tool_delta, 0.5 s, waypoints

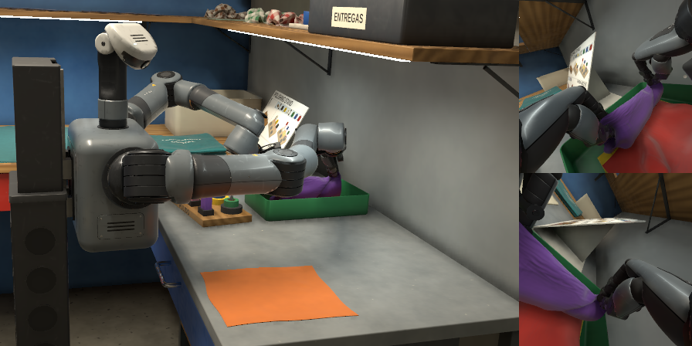R 235 452 1866, 30 88 38, -11 -36 93, 0, tips 14 41 122, 23 46 123, 6 54 122, -14 43 56. L 76 476 1825, 42 88 22, -12 30 -95, 0, tips 17 -36 123, 24 -50 125, 6 -45 123, -14 -43 56. Base. Camera 549, 1 24 97, 100 -5 0

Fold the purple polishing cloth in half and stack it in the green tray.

R499472511506500498501t506525488i499485493m500492496r500499500 L501518513496500498500t504467484i499519491m500511493r500501501 B500500500
